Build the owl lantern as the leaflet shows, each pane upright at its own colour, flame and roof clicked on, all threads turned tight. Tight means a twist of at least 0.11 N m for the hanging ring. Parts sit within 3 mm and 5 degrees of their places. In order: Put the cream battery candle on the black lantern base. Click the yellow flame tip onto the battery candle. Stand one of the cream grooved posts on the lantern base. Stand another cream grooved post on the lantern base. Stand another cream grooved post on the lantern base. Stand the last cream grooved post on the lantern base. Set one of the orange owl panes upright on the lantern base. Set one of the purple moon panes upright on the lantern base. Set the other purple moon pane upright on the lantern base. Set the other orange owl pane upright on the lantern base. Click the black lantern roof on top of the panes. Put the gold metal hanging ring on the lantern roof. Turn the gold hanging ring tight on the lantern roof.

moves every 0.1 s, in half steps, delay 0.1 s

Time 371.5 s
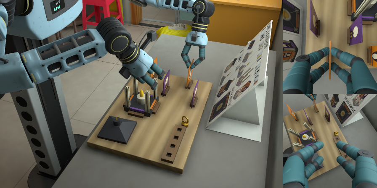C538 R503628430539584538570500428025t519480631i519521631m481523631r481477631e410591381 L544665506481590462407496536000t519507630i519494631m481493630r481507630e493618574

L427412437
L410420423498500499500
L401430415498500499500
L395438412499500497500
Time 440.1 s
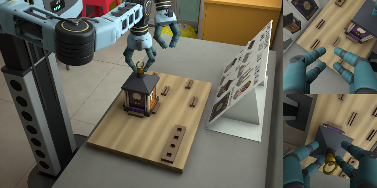C538 R495648479500600500600500493044t519470631i519530631m481517632r481483632e457587413 L522649518512587451403500476015t519515631i519485631m481484631r481515631e483583611

R517500489500644500500
R515500485501644498500
R512500482499646497500
R508498477498646499500
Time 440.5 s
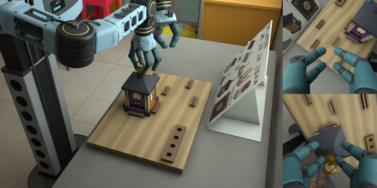C538 R498649477499600500564500424044t519470631i519530631m481517632r481483632e457589413 L522650518512587451403500476015t519515631i519485631m481484631r481515631e483583611

R504500477500646500500
R499500477500644500500
R495500477500644500500
R490500476498644499500
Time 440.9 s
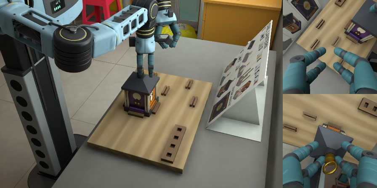C538 R499649474500600500488500401044t519470631i519530631m481517632r481483632e455591411 L522650518512587451403500476015t519515631i519485631m481484631r481515631e483583611

R487500479498646499500e484522484
R483498481500646500500
R478500486500646500500
R476500489499646502500
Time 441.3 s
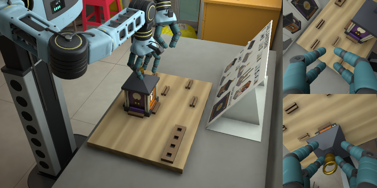C538 R497649470500600500420501441044t519470631i519530631m481517632r481483632e452594409 L522650518512587451403500476015t519515631i519485631m481484631r481515631e482583611

R476500494499646502500
R475498500499644502500
R476500503500644500500
R476500507500646500500
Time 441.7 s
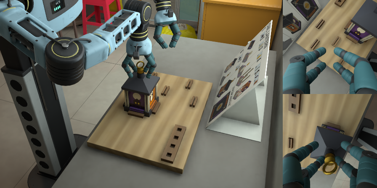C538 R494649470500600500402500518044t519470631i519530631m481517632r481483632e450597407 L522649518512587451403500476015t519515631i519485631m481484631r481515631e482583611

R478500511500644500500
R481500514501634503500
R485500515501618503500
R490498510500580500500
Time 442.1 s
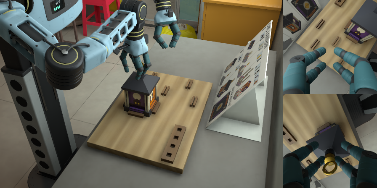C538 R491649472500600500443500582044t519470631i519530631m481517632r481483632e449602408 L522649518512587451403500476015t519515631i519485631m481484631r481515631e482583611

R493498505500544500500
hold
hold
hold
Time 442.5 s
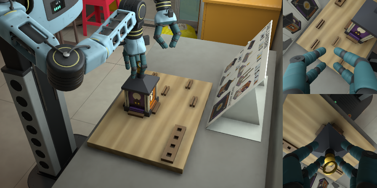C538 R490649473500600500467500595044t519470631i519530631m481517632r481483632e449603409 L522650518512587451403500476015t519515631i519485631m481484631r481515631e482583611

hold
R498500499500496500500m500491497r500508497
R499500497500488500500m500499500r500499500
R501500494500460500500t500498500i500502500m500502500r500498500
R504500489500428500500t500495500i500505500m500505500r500496500
R509500484500396500500t500494500i500506500m500513499r500489499
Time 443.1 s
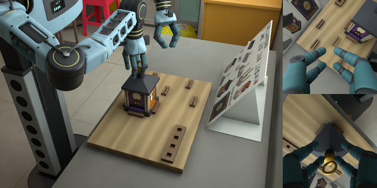C538 R490649472500600500461500592045t519470631i519531631m481518632r481481632e449603409 L522649518512587451403500476015t519515631i519485631m481484631r481515631e482583611

R511498483500374500500t500499500i500501500m500517499r500485499
R515498485501362498500t500502500m500511499r500489499
R517498489501356498500
R519498495501354498500i500498500r500499500
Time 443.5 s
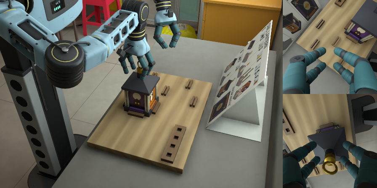C538 R492649470500600500414500550051t519466631i519534631m481532631r481469631e449599407 L522650518512587451403500476015t519515631i519485631m481484631r481515631e483583611

R521498500500354500500
R520498504500354500500m500499500
R518500508500354500500
R517498511501354498500
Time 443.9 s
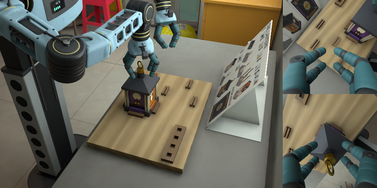C538 R496649470499600500404499471049t519468631i519532631m481533631r481468631e451596408 L522649518512587451403500476015t519515631i519485631m481484631r481515631e482583611

R513498514501356498500
R508498518501356498500
R505500521501356498500
R502498522501354498500
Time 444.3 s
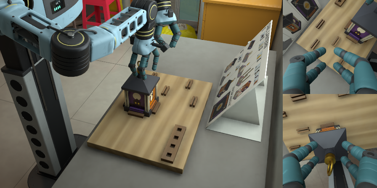C538 R499649473500600499465499406048t519468631i519532631m481532631r481468631e455592411 L522649518512587451403500476015t519515631i519485631m481484631r481515631e482583611

R497498521501354498500
R491498520500354500500
R487498520500354500500
R481500517502354501500
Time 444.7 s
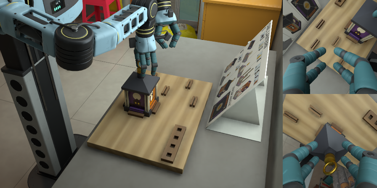C538 R499649476500600499535499406048t519468631i519532631m481532631r481468631e456590412 L522650518512587451403500476015t519515631i519485631m481484631r481515631e482583611

R479500513502354501500
R477498508502354501500
R477498505500358500500
R477500501500366500500
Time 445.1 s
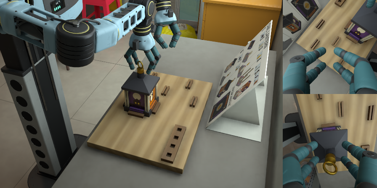C538 R496649479500600500596500472048t519468631i519532631m481532631r481468631e457588413 L522649518512587451403500476015t519515631i519485631m481484631r481515631e483583611

R479500497500384500500
R484500496502420501500
R490498497502456501500
hold
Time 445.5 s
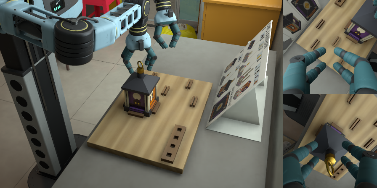C538 R493649479500600500596500528048t519468631i519532631m481532631r481468631e456587412 L522649518512587451403500476015t519515631i519485631m481484631r481515631e483583611

hold
hold
hold
Rm500488501r500512501
Rm500486499r500515499
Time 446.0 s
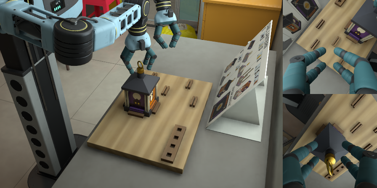C538 R493649479500600500593500535048t519468631i519532631m481532631r481468631e456587412 L522650518512587451403500476015t519515631i519485631m481484631r481515631e482583611

Rm500486499r500515499
Rm500485498r500515498
Rm500486498r500514497
Rm500486497r500515496
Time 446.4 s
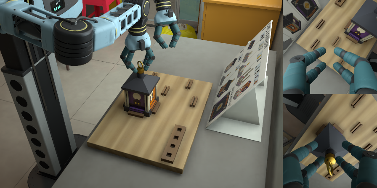C538 R493649479500600500594500535048t519468631i519532631m481519631r481482631e456587412 L522649518512587451403500476015t519515631i519485631m481484631r481515631e482583611

Rm500485496r500516495
Rm500485495
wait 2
R502500501500534500500
R509500500500570500500
R514500499500608500500
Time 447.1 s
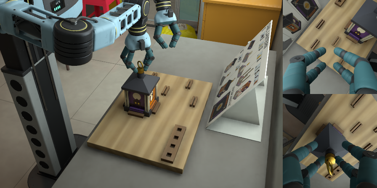C538 R493648479500600500596500527048t519468631i519532631m481517632r481483632e456587412 L522649518512587451403500476015t519515631i519485631m481484631r481515631e483583611

R517500498500628500500
R519500495498640499500
R517500489498644499500
R516500484500646500500
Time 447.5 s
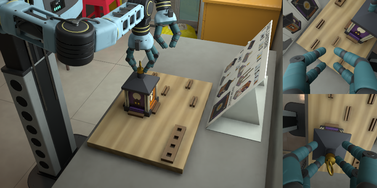C538 R496649478500600500591500458048t519468631i519532631m481517632r481483632e457588413 L522650518512587451403500476015t519515631i519485631m481484631r481515631e483583611

R512500482500646500500
R510500478500646500500
R504500477498646499500
R500500475498648499500
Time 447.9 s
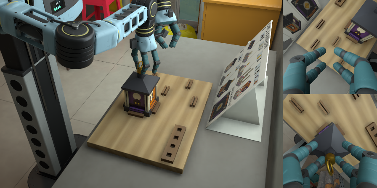C538 R499649476499600500541500409048t519468631i519532631m481517632r481483632e456590413 L522650518512587451403500476015t519515631i519485631m481484631r481515631e483583611

R495500477498648499500
R490500476500646500500e484522484
R485500478500646500500
R480500482500646500500
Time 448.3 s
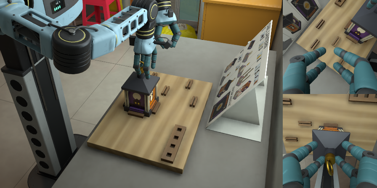C538 R499649472500600500460500408048t519468631i519532631m481517632r481483632e454592410 L522649518512587451403500476015t519515631i519485631m481484631r481515631e482583611

R478500486498646499500
R476500489498646499500
R476500494499646502500
R475500500499646502500
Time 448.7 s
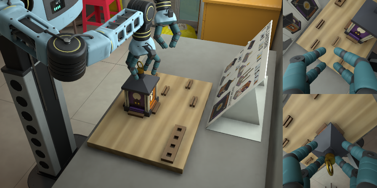C538 R496649470500600500403500476048t519468631i519532631m481517632r481483632e451596407 L522650518512587451403500476015t519515631i519485631m481484631r481515631e482583611

R475500504499646502500
R476500507500648500500
R478500511500646500500
R481500514500636500500
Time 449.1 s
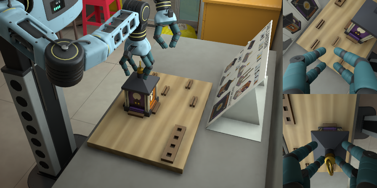C538 R492649470500600500411500546048t519468631i519532631m481517632r481483632e449599407 L522649518512587451403500476015t519515631i519485631m481484631r481515631e482583611

R485500515500618500500
R491500511500580500500
R494500506502544501500
hold
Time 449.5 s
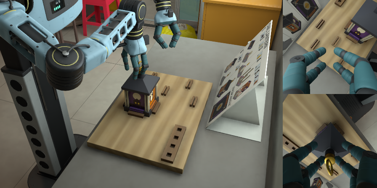C538 R490649472500600500461501592048t519468631i519532631m481517632r481483632e449603409 L522649518512587451403500476015t519515631i519485631m481484631r481515631e482583611

hold
hold
hold
R498500499500496500500m500493498r500508498
R497500496500488500500m500501500r500501500
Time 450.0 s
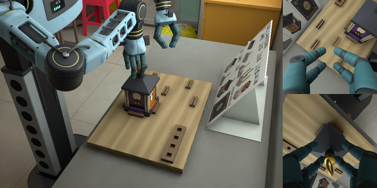C538 R490649473500600500468500595048t519468631i519532631m481517632r481483632e449603409 L522649518512587451403500476015t519515631i519485631m481484631r481515631e483583611

R499500493500460500500t500498500i500502500m500502500r500498500
R504500489500428500500t500495500i500505500m500504500r500496500
R508500486500396500500t500494500i500507500m500512499r500487499
R512498486500374500500t500498500i500502500m500518499r500482499
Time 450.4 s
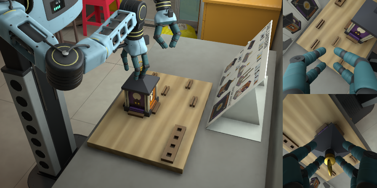C538 R491649472500600500445500584054t519465631i519535631m481520632r481480632e449602408 L522650518512587451403500476015t519515631i519485631m481484631r481515631e483583611

R516498488501362498500t500502500i500498500m500513499r500487499
R517498489501356498500
R520500493501354498500m500501500r500499500
R520500497501354498500
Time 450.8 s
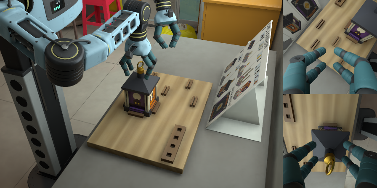C538 R493649470500600500402499522053t519465631i519535631m481534631r481465631e450598407 L522649518512587451403500476015t519515631i519485631m481484631r481515631e483583611

R521498503501354498500
R518498508499354497500
R517498511499354497500
R512500516501354498500
